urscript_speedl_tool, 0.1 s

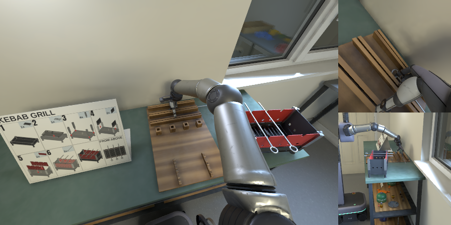R 23 582 525, 9 93 -36, -21 38 90, 54, tips 12 -6 104, 13 84 106, 6 36 62, -8 34 55. Base. Head -18 48. Camera 621, 0 74 67, 100 0 0

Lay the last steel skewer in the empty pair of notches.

speedl(in_tool([-0.131, -0.009, 0.004, 0.00, 0.00, 0.00]), a=5)
rq_move(85)
set_thumb([0.000, 0.000, 0.000])
set_index([0.000, 0.000, 0.000])
set_middle([0.000, 0.000, 0.000])
set_ring([0.000, 0.000, 0.000])
set_base([0.000, 0.000, 0.00])
set_head([0.00, 0.00])
